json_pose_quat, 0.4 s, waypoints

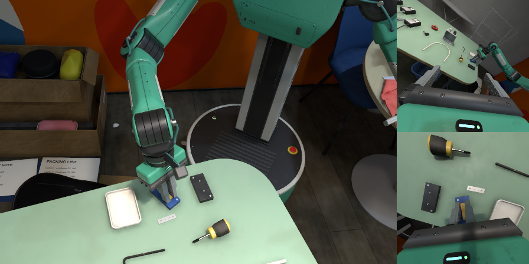R 745 -36 28, 8 26 -96, 95 -32 -1, 11. L 541 393 259, 65 -66 -38, -54 -75 37, 110. Camera 1179 172 828, -61 -22 -76, -43 90 9
{"right": {"position": [0.745, -0.036, 0.028], "rotation": [0.085, -0.804, -0.578, -0.108], "gripper": 0.011}, "left": {"position": [0.541, 0.393, 0.259], "rotation": [0.317, 0.815, -0.155, 0.460], "gripper": 0.110}}

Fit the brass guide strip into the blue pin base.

{"right": {"position": [0.745, -0.036, 0.027], "rotation": [0.084, -0.803, -0.580, -0.110], "gripper": 0.000}}
